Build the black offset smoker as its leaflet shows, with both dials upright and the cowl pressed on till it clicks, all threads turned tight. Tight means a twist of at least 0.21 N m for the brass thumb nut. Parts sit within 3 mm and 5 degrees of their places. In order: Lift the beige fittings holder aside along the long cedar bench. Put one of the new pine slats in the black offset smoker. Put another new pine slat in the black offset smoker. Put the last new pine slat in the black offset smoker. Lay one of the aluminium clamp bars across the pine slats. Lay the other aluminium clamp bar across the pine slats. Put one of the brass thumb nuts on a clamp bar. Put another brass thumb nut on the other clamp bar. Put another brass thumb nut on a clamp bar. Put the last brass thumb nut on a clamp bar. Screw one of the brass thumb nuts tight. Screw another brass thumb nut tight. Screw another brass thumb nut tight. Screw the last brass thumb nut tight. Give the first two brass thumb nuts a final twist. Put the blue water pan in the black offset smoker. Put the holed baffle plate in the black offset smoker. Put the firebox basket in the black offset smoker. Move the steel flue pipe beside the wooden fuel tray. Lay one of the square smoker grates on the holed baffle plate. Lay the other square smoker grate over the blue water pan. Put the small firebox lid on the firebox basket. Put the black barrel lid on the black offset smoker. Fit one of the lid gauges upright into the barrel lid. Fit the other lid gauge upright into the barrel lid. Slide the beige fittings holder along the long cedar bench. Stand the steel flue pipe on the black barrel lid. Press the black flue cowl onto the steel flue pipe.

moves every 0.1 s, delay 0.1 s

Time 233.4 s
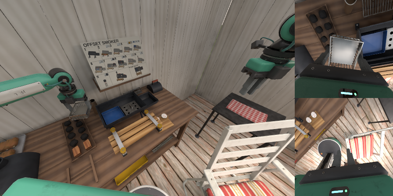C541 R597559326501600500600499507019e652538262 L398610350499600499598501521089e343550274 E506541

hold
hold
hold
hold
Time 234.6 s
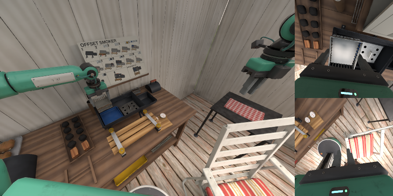C541 R597558325502600500600498507019e653537261 L426610367500600499573501568089e359542301 E506541

L548500528500473500500
L548499528501473499500
L548499528501474499500e545495533
L548499528501474500500
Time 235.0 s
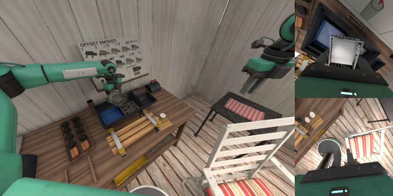C541 R597558325502600500600498507019e653537261 L447610380500600499541501591089e377541317 E506541

L548500528501474500500
L547500527501474500500
L547499528501474500500
L547500528501474500500
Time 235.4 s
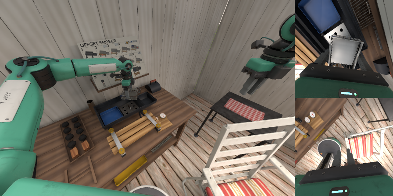C541 R597559325502600500600498507019e653538260 L468611392500600499503501600089e397540329 E506541

L547503528501474500500
L545507527501474500500
L536519522501474500500
L526531516501475500500
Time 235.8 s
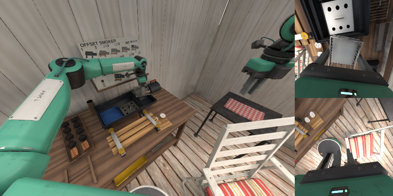C541 R597559325502600500600498507019e652538260 L488614404500600499465501594089e422543337 E506541

L512534508501479499500
L502528502501485499500
L496516499501492500500
hold
